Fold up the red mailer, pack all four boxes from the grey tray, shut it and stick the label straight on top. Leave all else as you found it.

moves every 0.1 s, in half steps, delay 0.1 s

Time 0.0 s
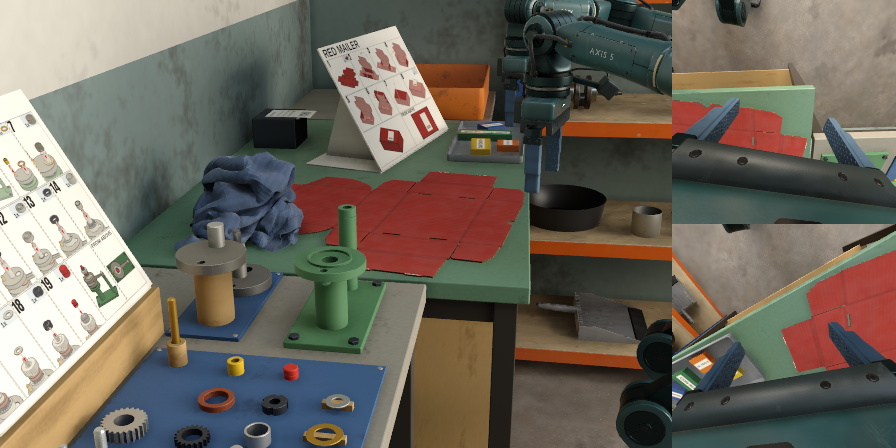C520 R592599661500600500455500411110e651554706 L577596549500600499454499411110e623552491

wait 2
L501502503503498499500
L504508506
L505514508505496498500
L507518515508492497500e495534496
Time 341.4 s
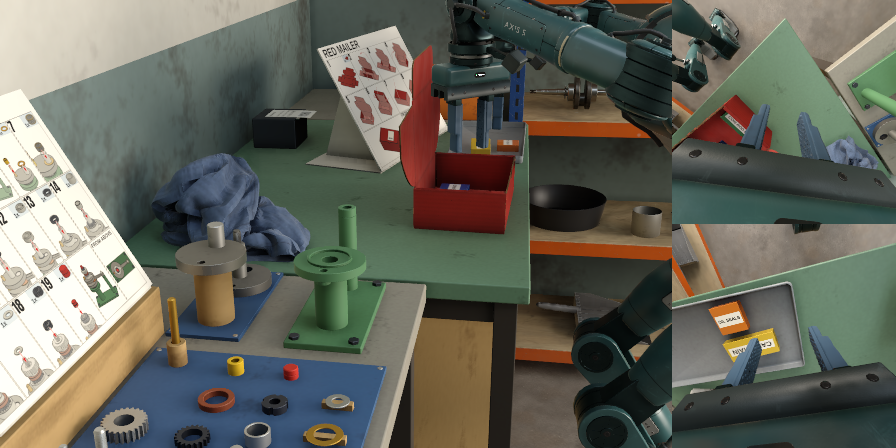C520 R591612707500600499480499402062e652560746 L550585558500600500409500458037e596549501

R552520601
R532512563501498498500
hold
R499500502
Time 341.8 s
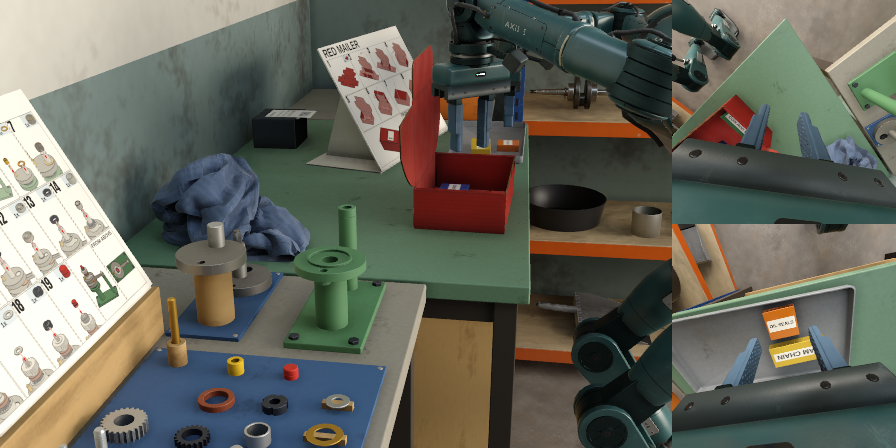C520 R600615724500600499481499402062e671564748 L550585558500600500409500458037e596549501

hold
R500506500502500501503
R502534501
R505564504
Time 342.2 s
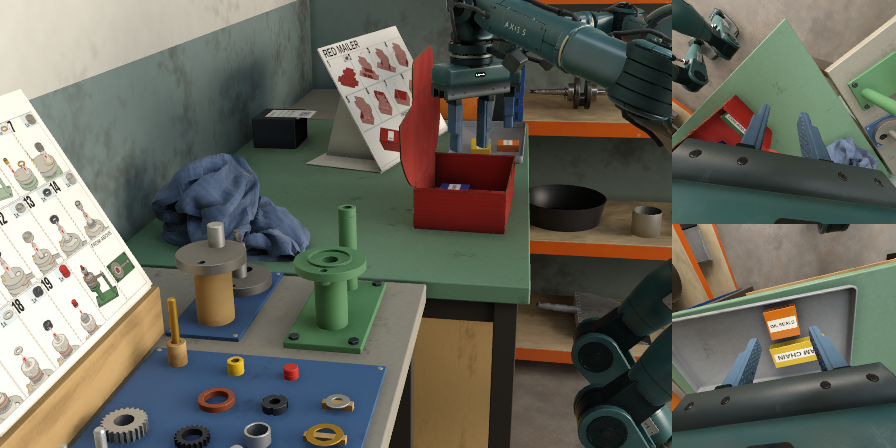C520 R600617724500600500481500402065e671564748 L550585558500600500409500458037e596549501

R505570504
R502558501
R500532500
R498510499
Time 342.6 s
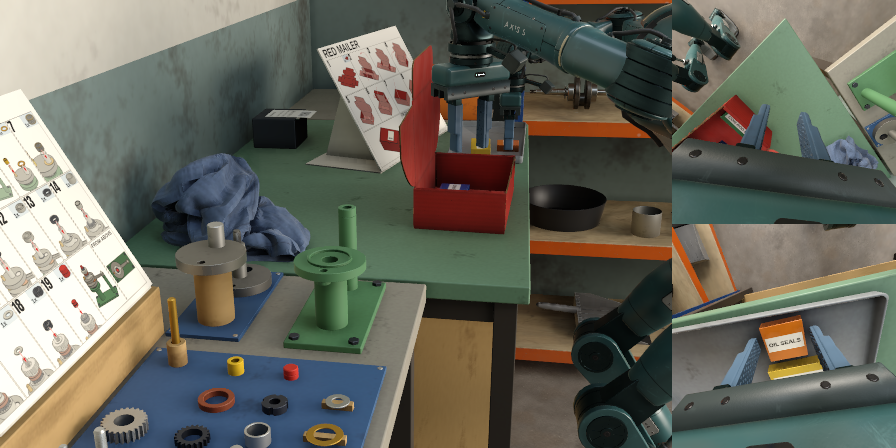C520 R600630724500600500481500402065e671566748 L550585558500600500409500458037e596549501

hold
R500500500500498500480
hold
hold
hold
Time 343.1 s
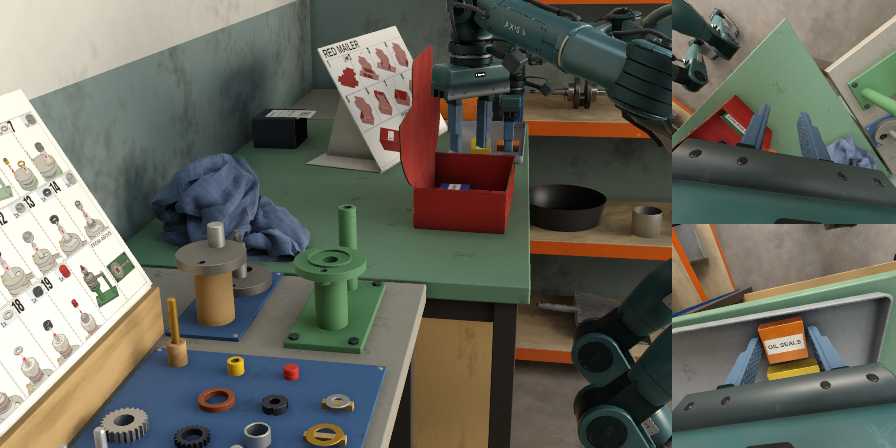C520 R600631724500600500482500402056e671567748 L550585558500600500409500458037e596549501

hold
hold
R500500500500500500494
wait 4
R500464496
R496432488e498480499 Le500500500
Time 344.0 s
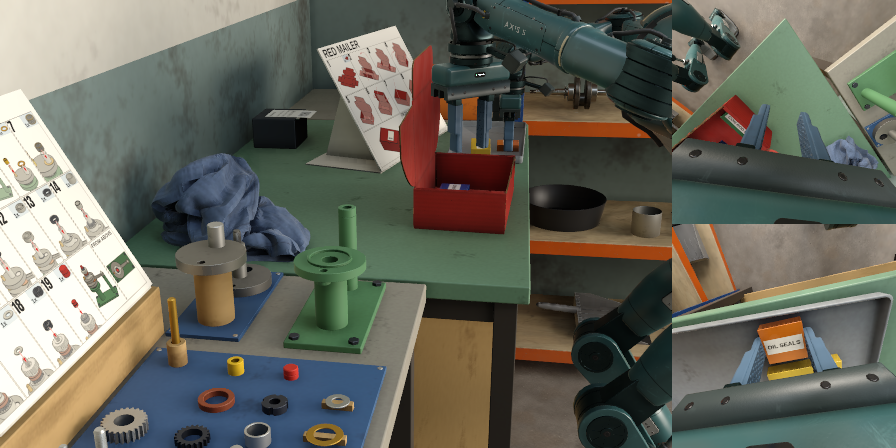C520 R600630724500600500482500402049e671567748 L550585558500600500409500458037e596549501

R486430458500502500500
R475448424500504500500
R466462397500504500500
R461468383500504500500
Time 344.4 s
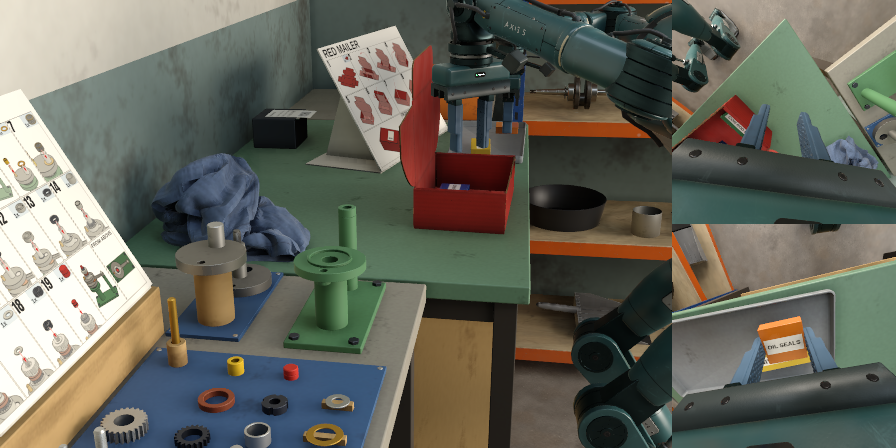C520 R597617713500600500480500402049e666563748 L550585558500600500409500458037e596549501

R459470376e391470472
R460472374498504499500
R459472376497504501500
R459474376497504501500
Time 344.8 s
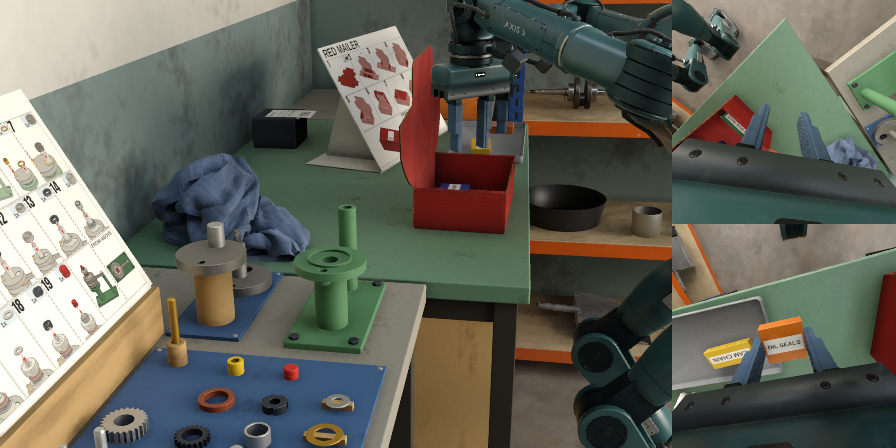C520 R588610686500600501477501403049e643557742 L550585558500600500409500458037e596549501

R459480376499504502500e397474429
R461488376e404478421
R460498380500502500500e411484413
R460504380498502499500
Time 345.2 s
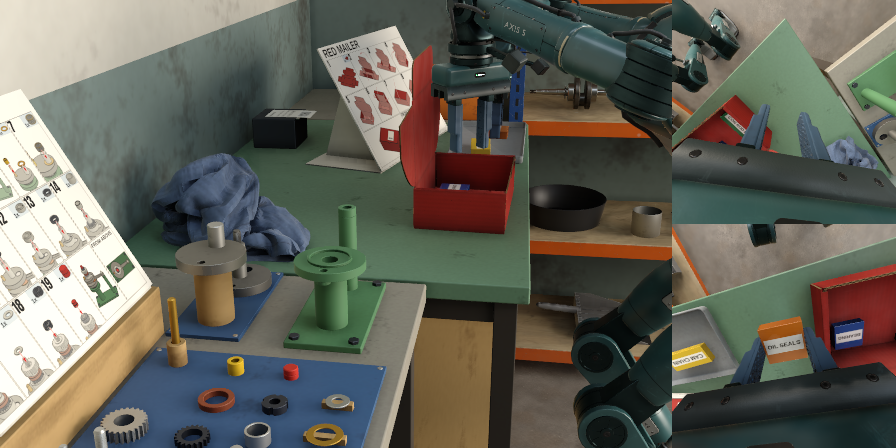C520 R580607659500600501475501403049e620552727 L550585558500600500409500458037e596549501

R461510383497502501500
R465512390
R477508431
hold
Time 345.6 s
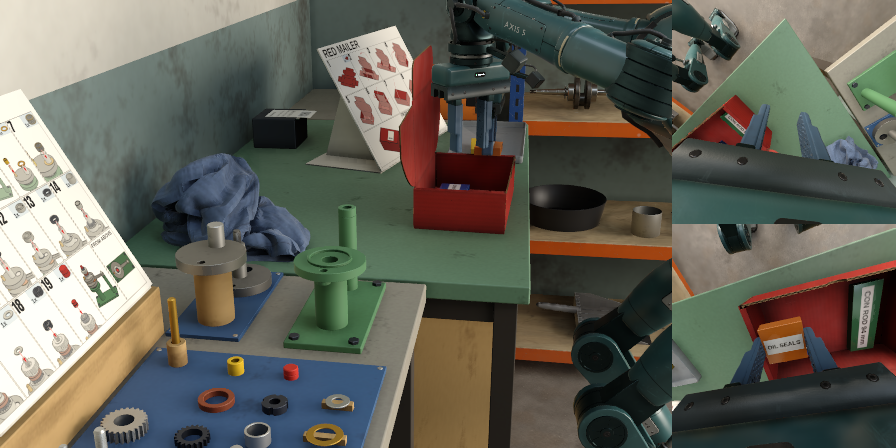C520 R573609635500600500474500403049e605552706 L550585558500600500409500458037e596549501

R497500501
hold
R500506500
R501538503
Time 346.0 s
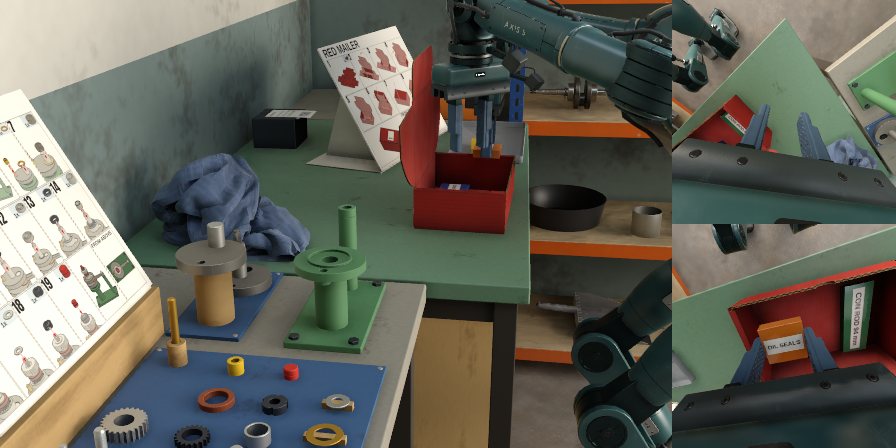C520 R572609634500600500474500403049e603552703 L550585558500600500409500458037e596549502

R501572503
R502586501
R503578499
R502560501
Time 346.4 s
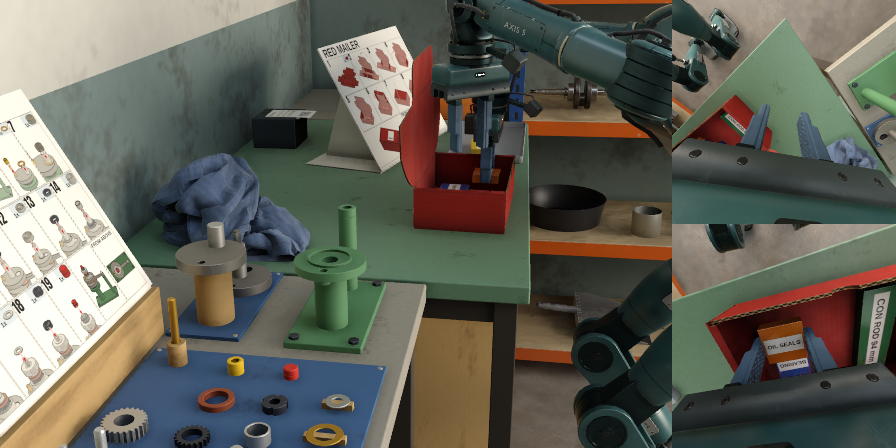C520 R573623635500600500474500403049e602558703 L550585558500600500409500458037e596549501

R502540501500502500510
R500518500500502500507
hold
hold
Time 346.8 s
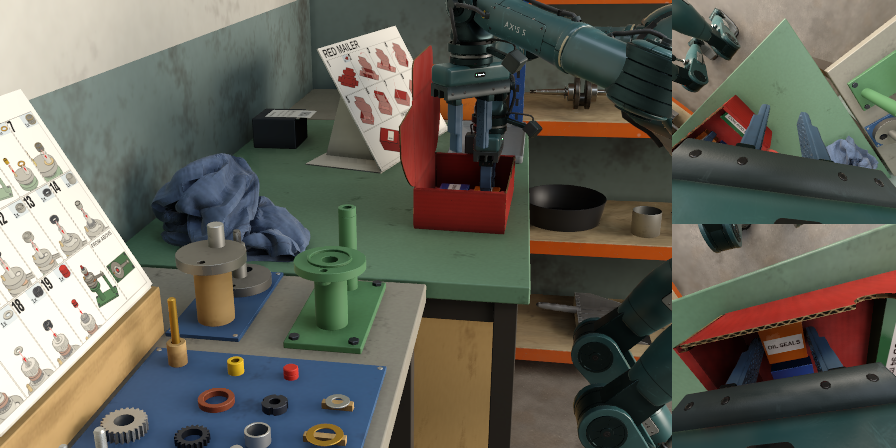C520 R573631635500600500473500404056e602563703 L550585558500600500409500458037e596549501

R500500500
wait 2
R502452501e502470501
R504402501e507440503
R504384506501502503500e512434507
R506402524503506503503
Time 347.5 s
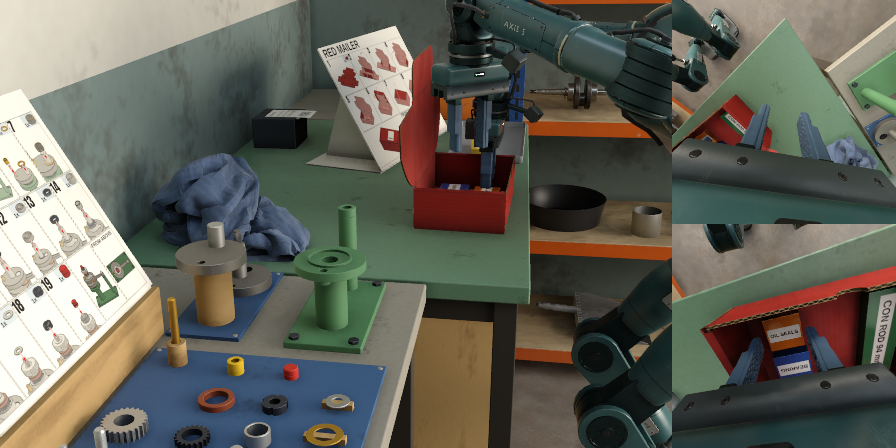C520 R573620635500600500473500404056e602557704 L550585558500600500409500458037e596549501

R509436567505516510500
R514472610506526517500
R516494632508534518500
R517500637509542516500
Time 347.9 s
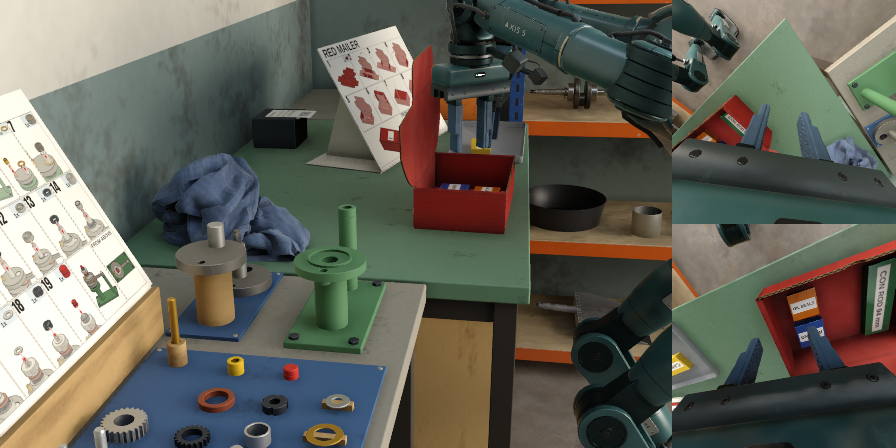C520 R575606648492600504463500407059e611549715 L550585558500600500409500458037e596550501

R517508635508554512500
R518514639507564509500e581504567
R518518637505572504500
R519520636502580501500
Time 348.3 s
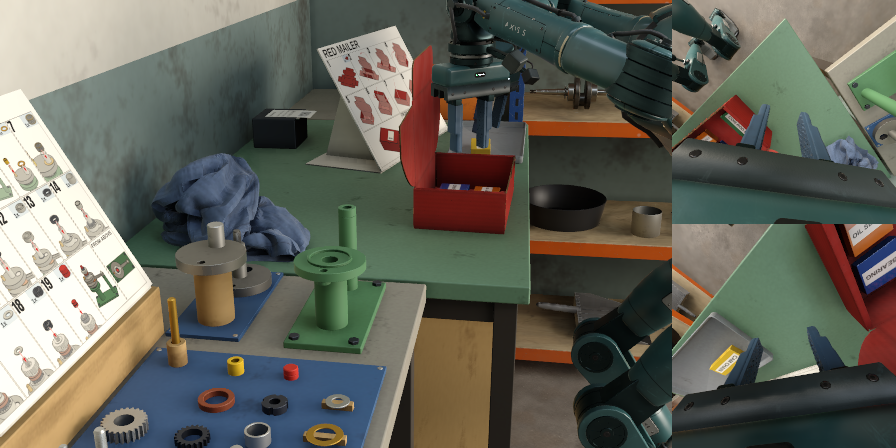C520 R578607678485598514431500428059e628550733 L550585558500600500409500458037e596549501

R518524633501582498500
R517524630501580498500
R517522630500578500500
R518520622500574500500
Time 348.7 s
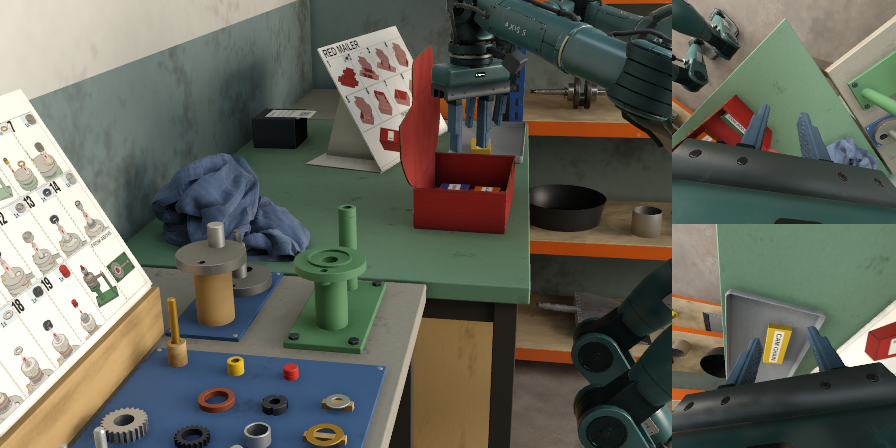C520 R582613710498598520401500488059e646556743 L550585558500600500409500458037e596549501

R512514575502546501500
R503506527502516501500e506494500
Re500494500
R499498497
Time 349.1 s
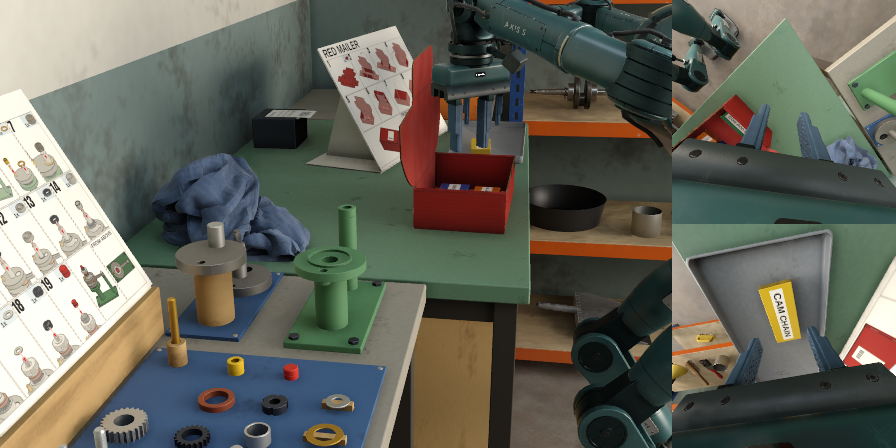C520 R584615724503598520401500516059e650557745 L550585558500600500409500458037e596549501

hold
R501506498e498510499 Le499510502
R499534497
R499564497
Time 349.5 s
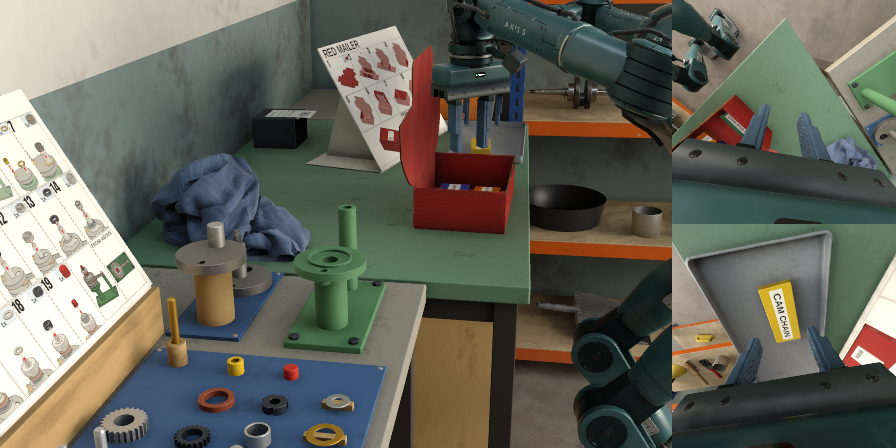C520 R584615724503598521401500516059e650558745 L550586558500600500409500458037e596550501

R498570499
R500560500
R500532500
R500510500
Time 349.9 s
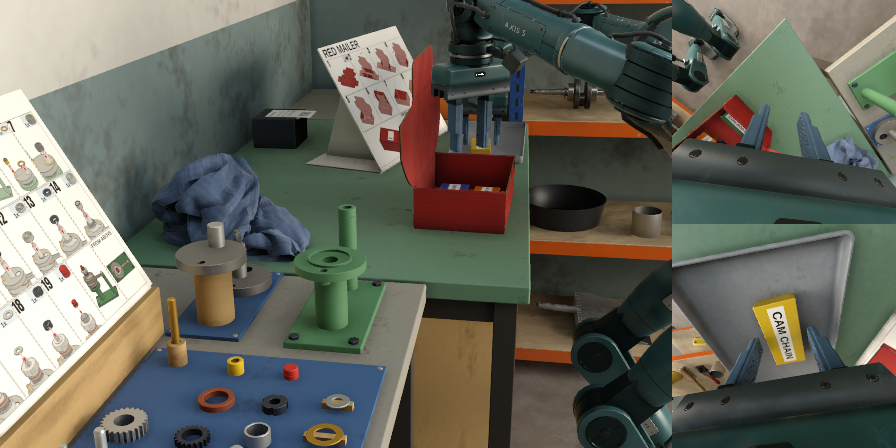C520 R584629723503598521401500515059e649562745 L550585558500600500409500458037e596550502

R500500500
R500500500500500500481
hold
hold
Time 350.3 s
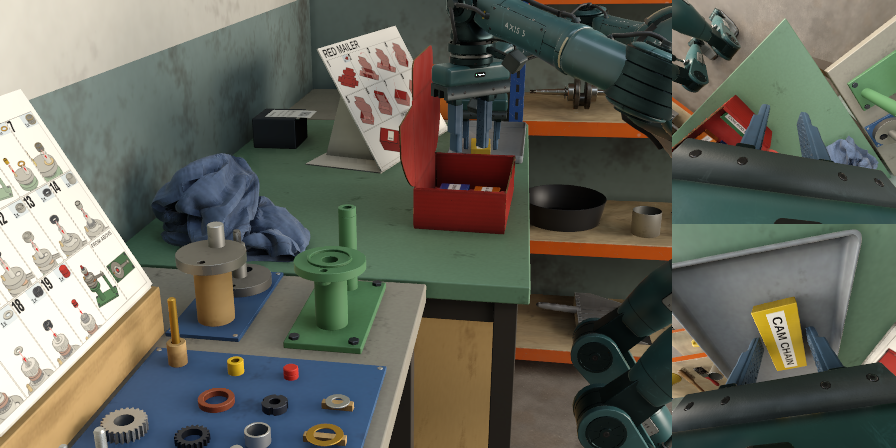C520 R584630723503598521401500515052e649563745 L550585558500600500409500458037e596550502

hold
hold
hold
R500500500500500500494
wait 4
R498462493500496500500
R496428481500490500500
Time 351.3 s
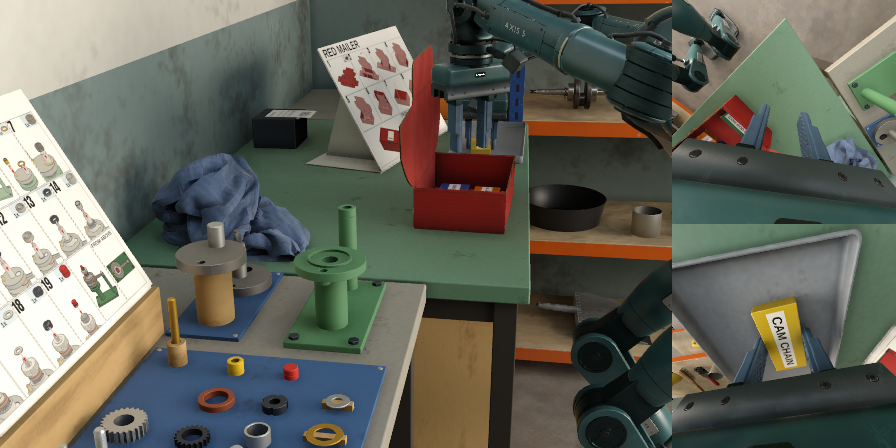C520 R584629723503598521401500515044e649563745 L550585558500600500409500458037e596550502

R486426446500468500500
R477446408501446498500e454470480
R469458379501430498500e433466468
R466464365500422500500
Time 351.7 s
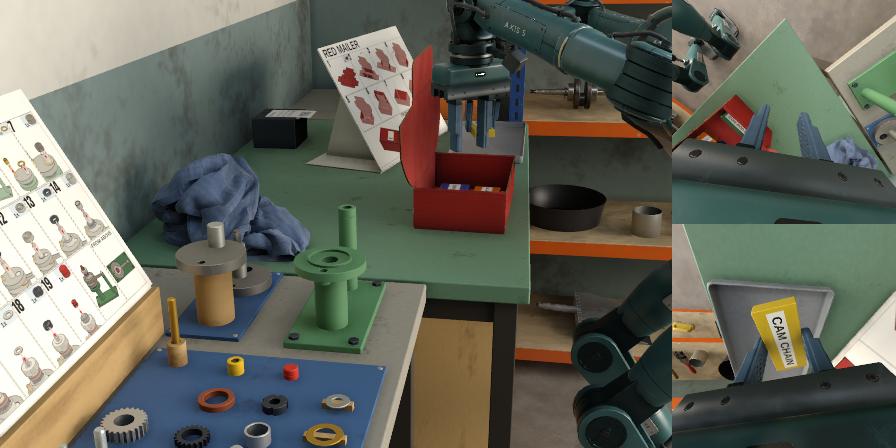C520 R580615709497598521401500486044e644558743 L550585558500600500409500458037e596550502

R465468361498418499500
R463468360498420499500
R464474362500428500500
R466482363499438502500e423480428
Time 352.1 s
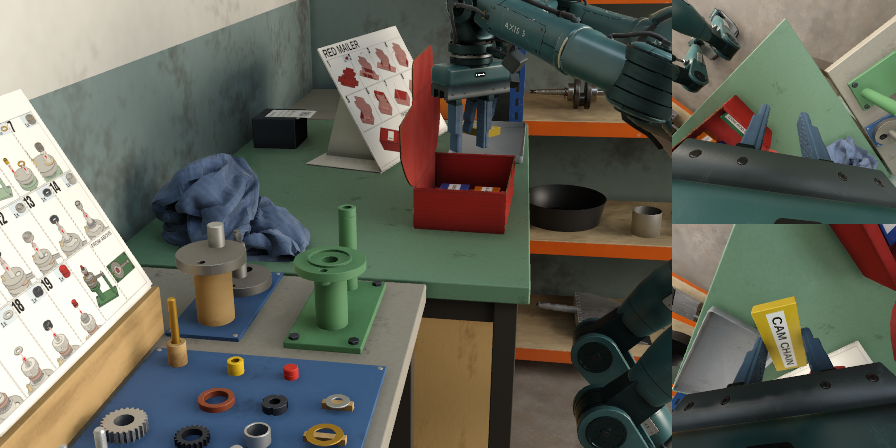C520 R573608679487598516426501433044e627552732 L550585558500600500409500458037e596550502

R466492363497450501500
R464498362498458499500
R464504364500466500500
R464508364499470502500
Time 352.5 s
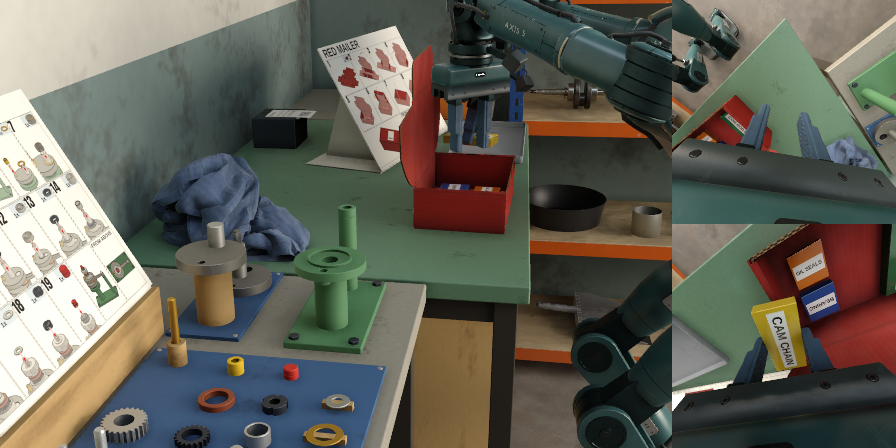C520 R566607649482598510455501411044e611550714 L550585558500600500409500458037e596550502

R461510365499474502500
R464510375499476502500
R479506421497484501500
R492502476
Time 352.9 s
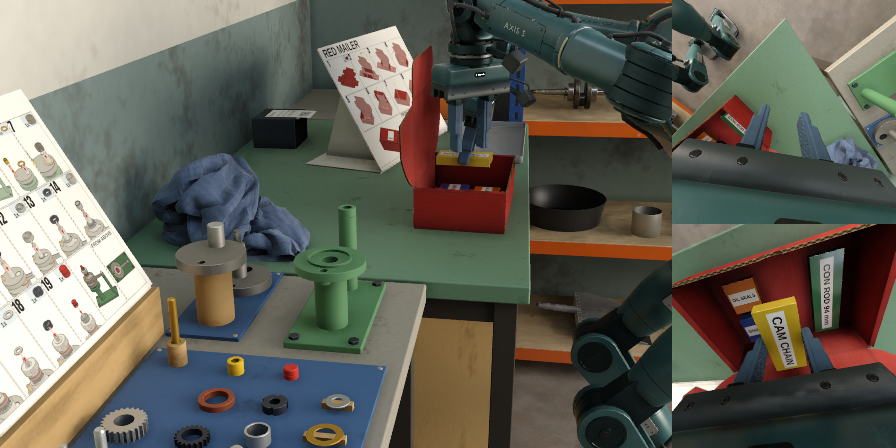C520 R559609622481598506474501403044e599551690 L550585558500600500409500458037e596550502

hold
hold
hold
hold
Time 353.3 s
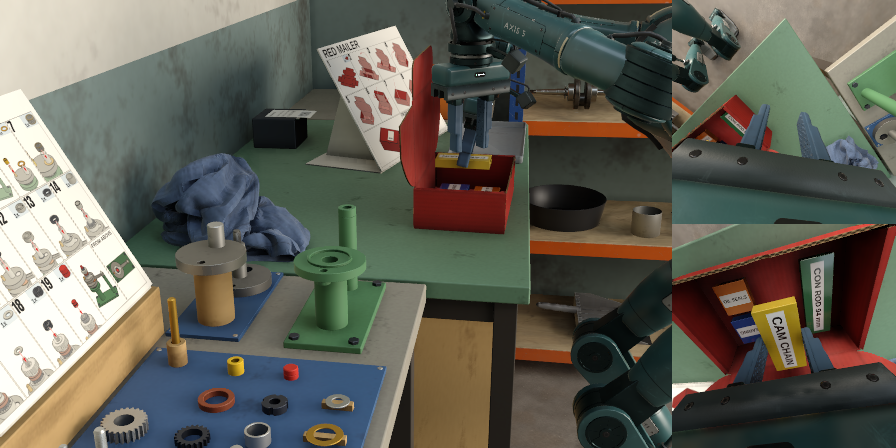C520 R559609621480598505474500403044e598552688 L550585558500600500409500458037e596550502

R499536502
R498572499
R498586499
R498576499502500501500
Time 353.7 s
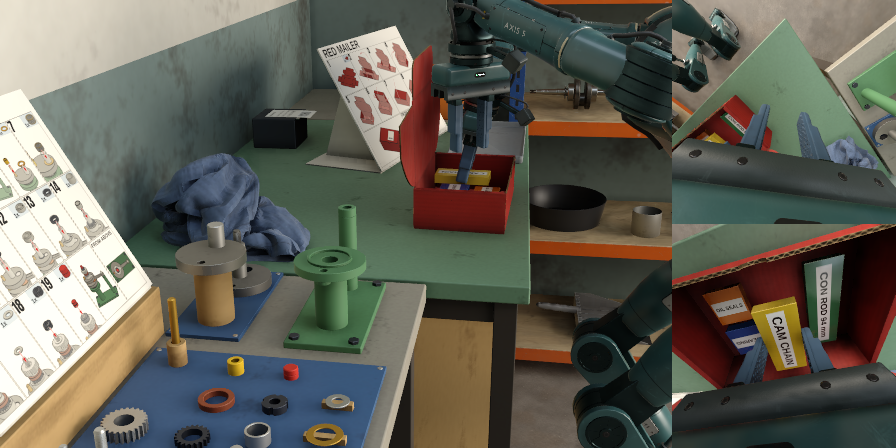C520 R559619621480598505474500403044e597556688 L550585558500600500409500458037e596550502

R500558500
R501536498500500500510
R502518501500500500507
hold
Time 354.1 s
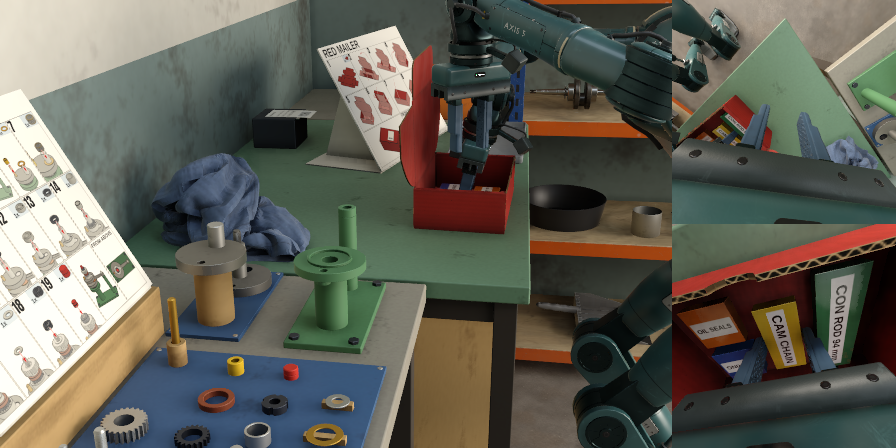C520 R559630621480598506474501403051e596562687 L550585558500600500409500458037e596550502

R500500500
hold
hold
R503454499
R503408499
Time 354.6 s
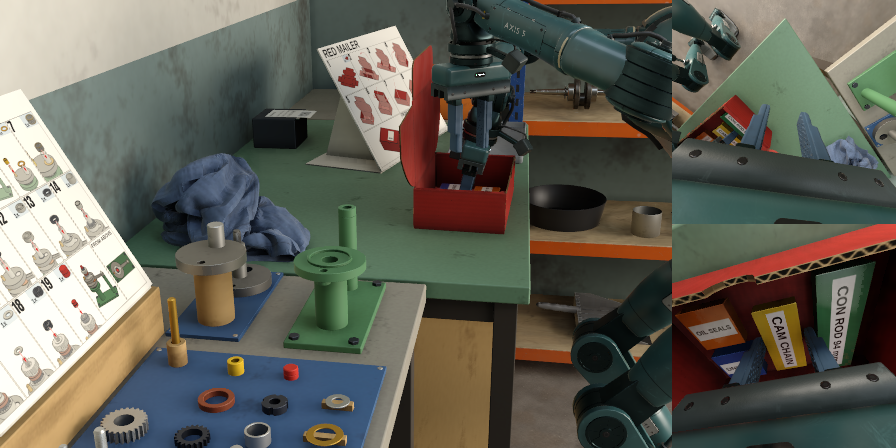C520 R559629621480598506474501403051e596563687 L550585558500600500409500458037e596550502

R504390506498502499500
R508402518499506497485
R513424550497518497500
R521446581496530494500e529468569
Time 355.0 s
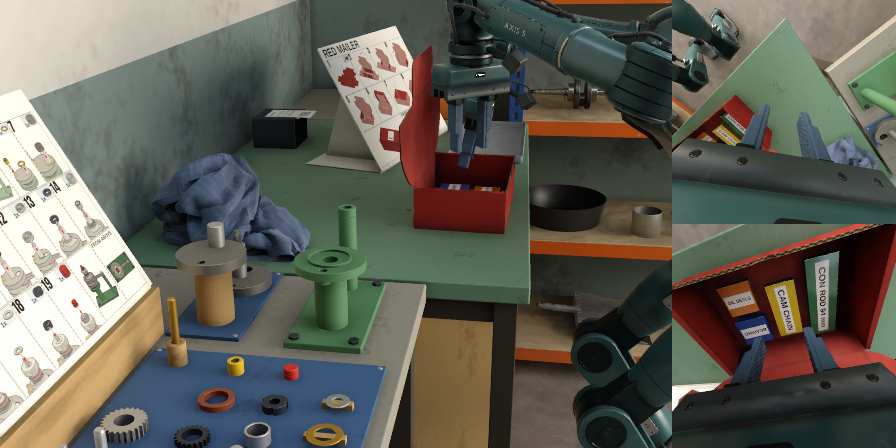C520 R560607624481598506471500404045e598552689 L550585558500600500409500458037e596550502

R523462603494536493500e540474586
R525468610494538493500e546484588
R527470611495540492500
R526466612495540492500
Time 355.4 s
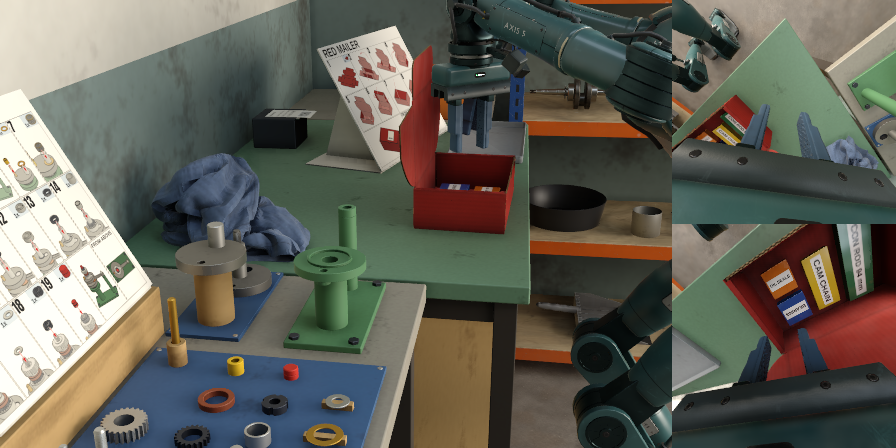C520 R565599645487599506446498416036e606547706 L550585558500600500409500458037e596550502

R526468612495540492500
R526468612493540491500
R527468611493540491500
R527468611495540492500
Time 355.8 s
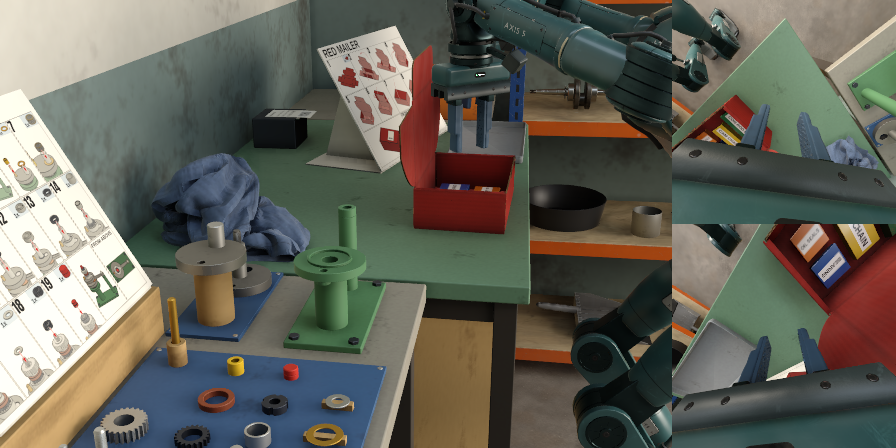C520 R570592670494600503424498435036e619547724 L550585558500600500409500458037e596550502

R525468610495540492500
R523470603496536494500e562498540
R515482563497522497500
R505494521499508497500
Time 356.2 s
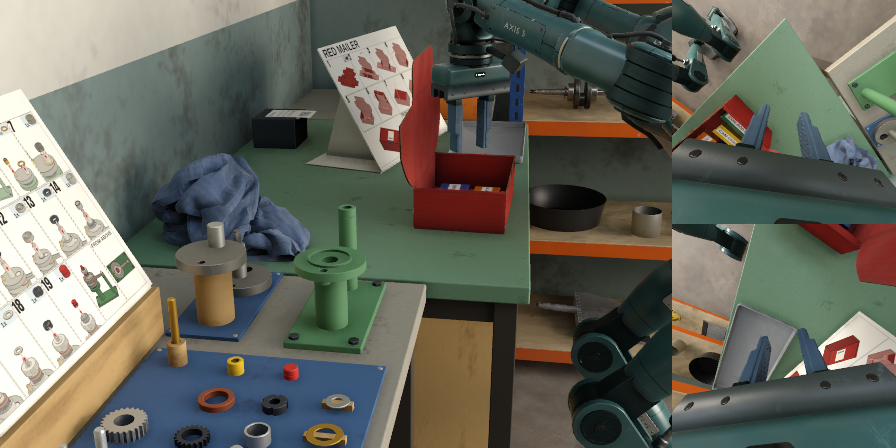C520 R575585692499600500409499459036e633547735 L550585558500600500409500458037e596550502

R499500502
hold
B499501500
B492505502
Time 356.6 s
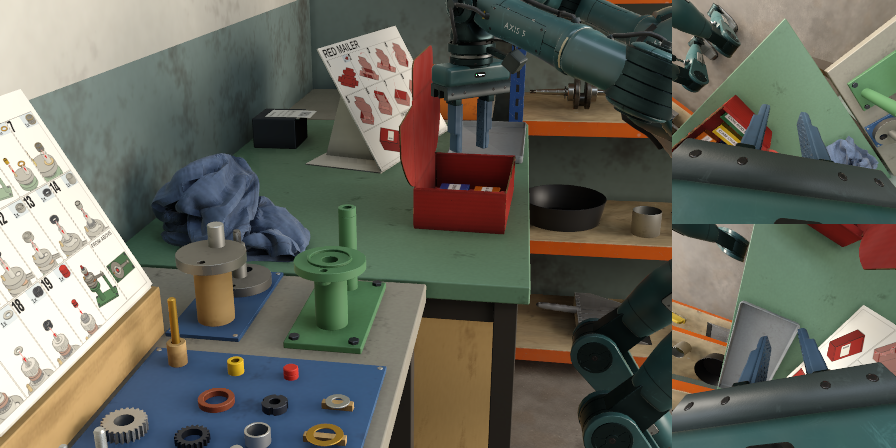C520 R575585693500600499408500460036e635547736 L550585558500600500409500458037e596550502

B480512505
B470517507
B468518508
B477513506
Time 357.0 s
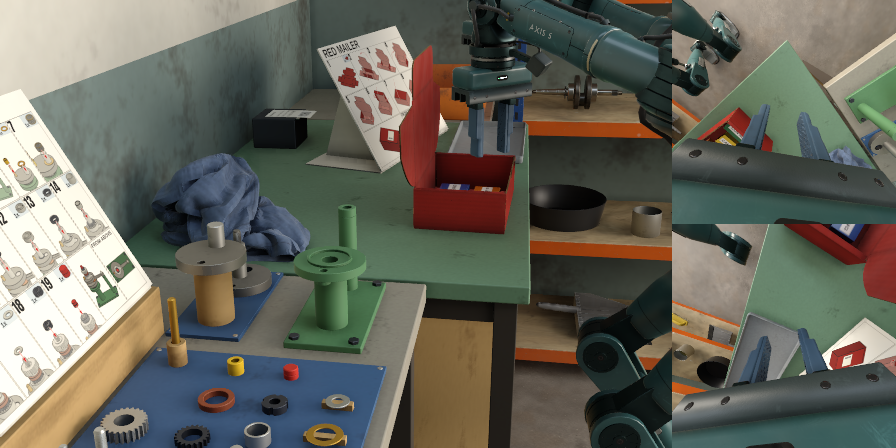C520 R582585684500600500409500459036e639547729 L559585548500600500410500457037e604550495

hold
hold
hold
hold
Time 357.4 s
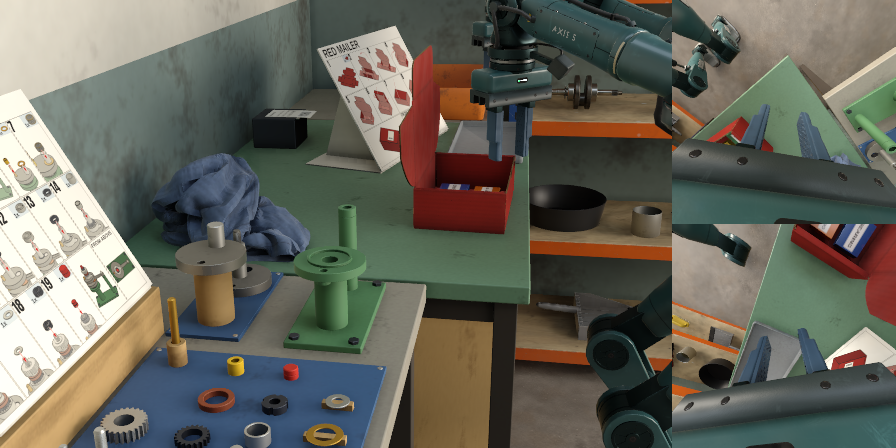C520 R585585680500600500409500458036e643547724 L562585545500600500410500456037e610550489

hold
hold
R466472476500520500500 L473480543500514500500
R432444453500540500500 L446460586500530500500
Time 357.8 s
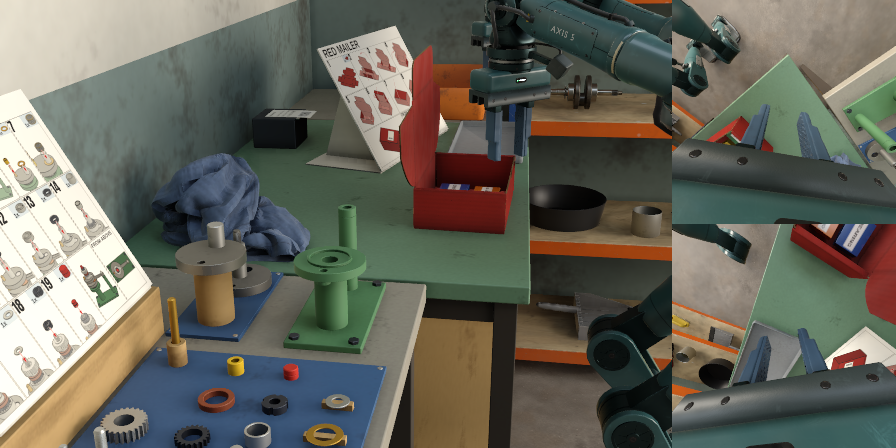C520 R584584680500600500408500460036e643547725 L562585545500600500410500457037e610550490

R418440445500546500500 L433454603500536500500
R422450451500546500500e442452422 L436454602500536500500
R423464460501548498500e449454419 L437456598499536502500
R418482473501548498500e449474419 L436464589499540502500
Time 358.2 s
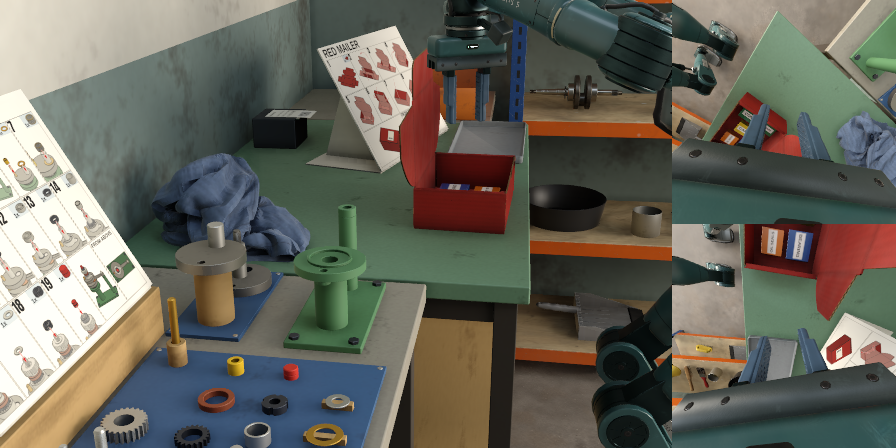C520 R565572668501600500400501497036e627536705 L546574569501600500401501485037e592540515

R418500484501546498500 L429478574500550500500
R425508489499542497500 L425494557501558498500
R455506496499524497500 L428504543501558496500
R483504500500508500500 L432506534501556498500
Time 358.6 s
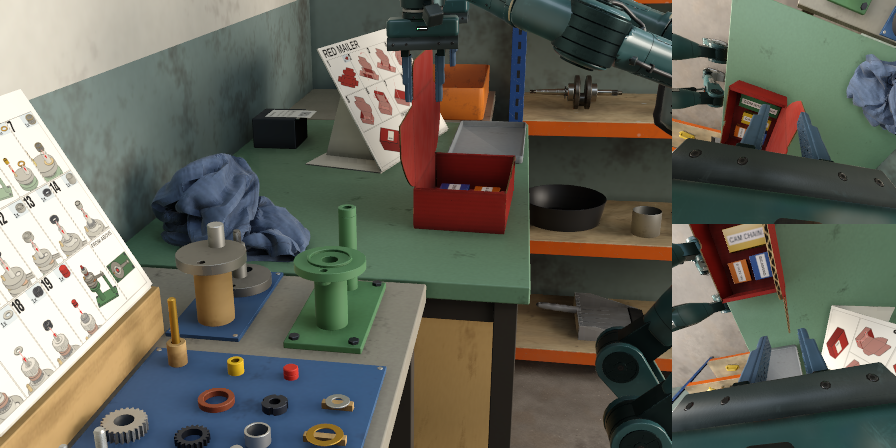C520 R551572665504600499403504525036e617536690 L531572582503600499403503525037e585540538

L453504523500540500500
L479504509500518500500
hold
L497500497501500503500
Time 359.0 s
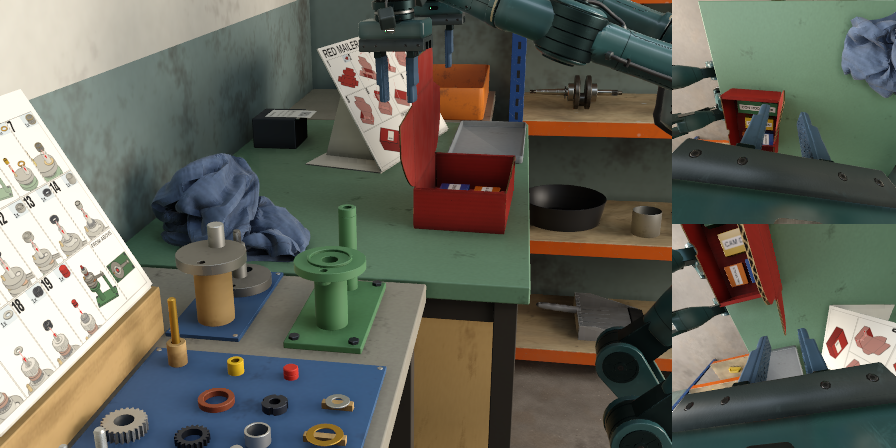C520 R550572665504600499403504526036e617536690 L525572585505600499409505542037e584540550

R500500500
hold
R498516495 L504516506
R497540486 L510540514e494512481
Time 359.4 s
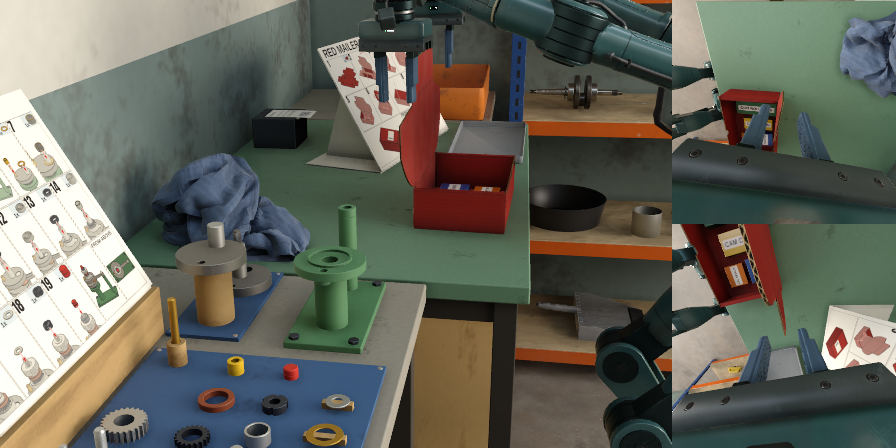C520 R550572665503600499403503526036e617536690 L525573585503600499409503542037e584540549

R497556486 L510558514e491518477
R499558491500500500464 L505562508500500500463e492526476
R501542496 L503548503e494520483
R501518498
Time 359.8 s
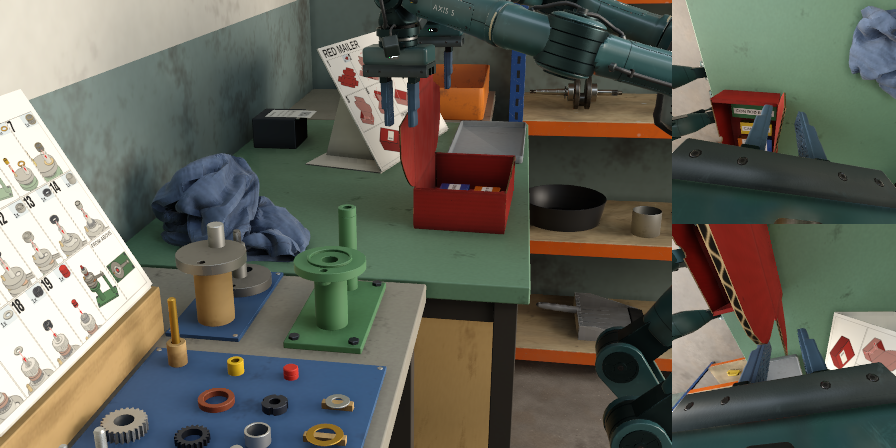C520 R550584663503600499403504526031e616541692 L526585588503600499409503542027e583544544

L502502501
hold
R500500500
hold
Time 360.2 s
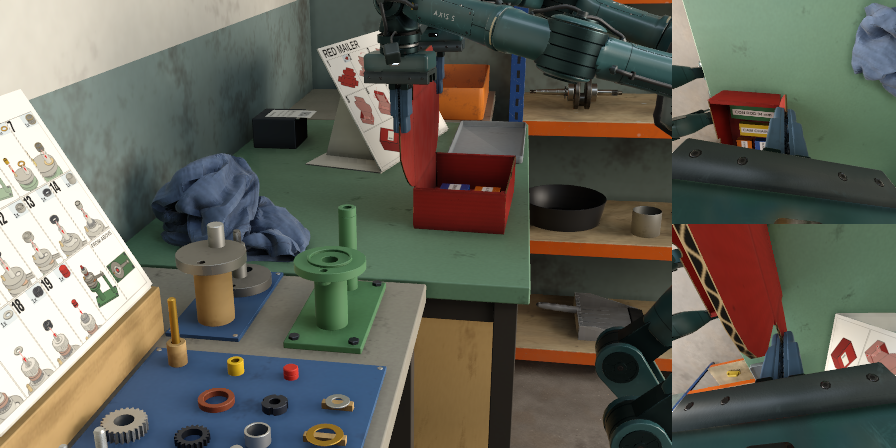C520 R550584663503600499403503526002e616542693 L527586588503600499409503542002e583545543

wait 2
R505500498502514501500 L509500499500482500500
R513500494501536503500 L523500496499452502500
R518500492503548503500 L534500496499432504500
R517500489501552503500 L537500497501426503500
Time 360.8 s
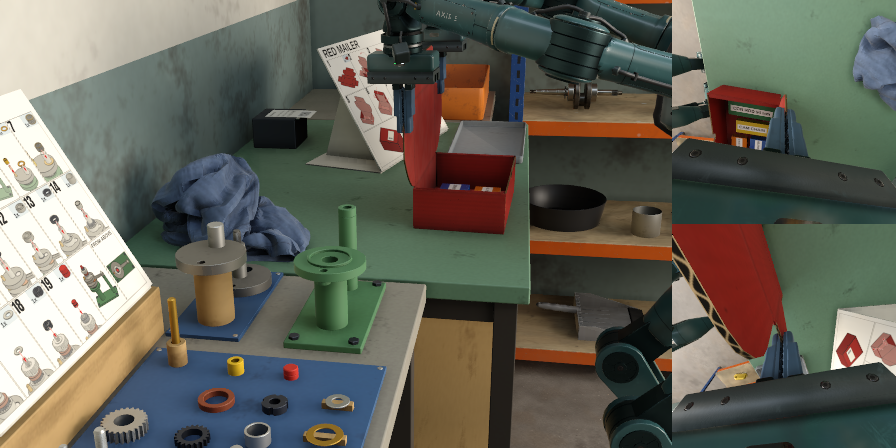C520 R551584662502600499407502538002e617541695 L529586587502600499404502527002e583545539

R516500485501558503500 L536500501499426502500e508490467
R517500483501564503500 L534500506500426500500e509486478
R514500480500568500500 L534502511500426500500e508486486
R512500479500572500500 L531500514501426498500
